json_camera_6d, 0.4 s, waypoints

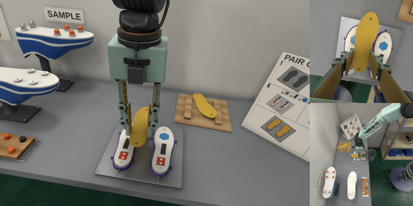R -43 64 556, -5 81 58, 100 8 -3, 45. Camera 453, 7 -82 -56
{"arm": {"position": [-0.043, 0.064, 0.556], "rotation": [0.074, -0.577, 0.814, 0.996, 0.082, -0.032], "gripper": 0.045}}

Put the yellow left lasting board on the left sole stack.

{"arm": {"position": [-0.079, 0.100, 0.542], "rotation": [0.076, -0.561, 0.824, 0.995, 0.094, -0.028], "gripper": 0.035}}
